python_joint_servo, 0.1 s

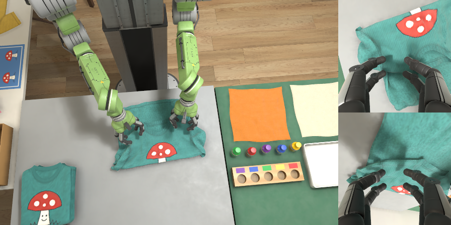R joints -23 -36 29 104 158 91 51, 365 -54 60, 30 22 -93, -57 82 0, 39, tips 18 -27 147, 18 28 146, -18 28 147, -18 -28 147. L joints -2 -44 26 113 32 -90 101, 337 166 60, 33 -10 -94, -30 -95 0, 39, tips 18 28 147, 18 -28 147, -18 -28 146, -18 27 146. Torso joints 800. Base. Camera 651 72 1179, -32 3 -95, 10 100 0
right.servo_j([-0.406, -0.621, 0.513, 1.811, 2.752, 1.587, 0.892])
right.gripper.move(0.039)
right.move_thumb(0.018, -0.027, 0.147)
right.move_index(0.018, 0.028, 0.146)
right.move_middle(-0.018, 0.028, 0.147)
right.move_ring(-0.018, -0.028, 0.147)
left.servo_j([-0.039, -0.760, 0.449, 1.974, 0.554, -1.576, 1.766])
left.gripper.move(0.039)
left.move_thumb(0.018, 0.028, 0.147)
left.move_index(0.018, -0.028, 0.147)
left.move_middle(-0.018, -0.028, 0.146)
left.move_ring(-0.018, 0.027, 0.146)
torso.move(0.800)
base.move(0.000, 0.000, 0.000)

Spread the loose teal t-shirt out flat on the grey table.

right.servo_j([-0.404, -0.617, 0.513, 1.807, 2.752, 1.587, 0.888])
right.move_thumb(0.018, -0.028, 0.147)
right.move_middle(-0.018, 0.028, 0.146)
right.move_ring(-0.018, -0.028, 0.146)
left.servo_j([-0.034, -0.751, 0.449, 1.965, 0.556, -1.576, 1.760])
left.gripper.move(0.040)
left.move_index(0.018, -0.028, 0.146)
left.move_ring(-0.018, 0.028, 0.146)
